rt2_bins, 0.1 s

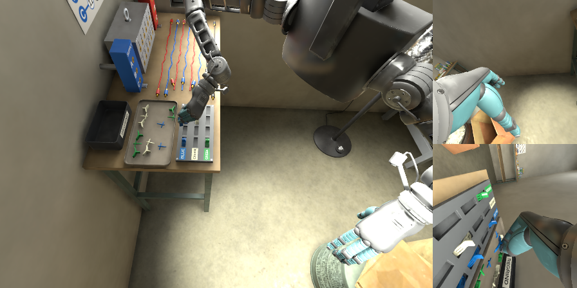R 519 -192 66, 61 -41 -68, 64 76 10, 0, tips 15 40 125, 16 53 126, 7 44 67, -10 42 59. L 424 394 187, 0 0 -100, -100 0 0, 96, tips 15 12 123, 21 -106 124, 4 -106 125, -13 -107 122. Camera 731 234 700, -35 -36 -87, -78 62 5

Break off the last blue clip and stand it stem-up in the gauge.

0 127 131 126 128 129 128 255 128 128 128 128 128 128 128 128 128 128 128 128 128 128 128 128 128 128 0 128 128 128 128 128 128 128 128 128 128 128 128
